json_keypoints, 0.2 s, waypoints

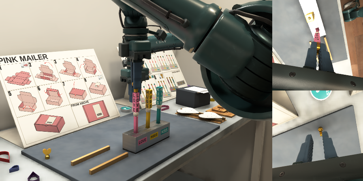R 642 -189 77, 0 0 -100, -15 -99 0, 21. L 423 64 205, -1 0 -100, -85 52 1, 6. Base. Camera -101 686 370, 63 -75 -22, -76 -65 1
{"right": {"points": [641.8, -188.9, 197.1, 645.3, -168.7, 77.1, 639.2, -209.2, 77.1]}, "left": {"points": [424.7, 64.0, 325.1, 411.8, 70.7, 205.3, 434.1, 57.0, 205.0]}, "base": [0.0, 0.0, 0.000]}

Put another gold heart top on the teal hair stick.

{"right": {"points": [641.7, -188.9, 197.1, 645.2, -168.6, 77.1, 639.1, -209.1, 77.1]}, "left": {"points": [424.0, 64.1, 325.1, 417.6, 72.5, 205.2, 428.2, 55.3, 205.1]}, "base": [-0.2, -0.1, 0.000]}
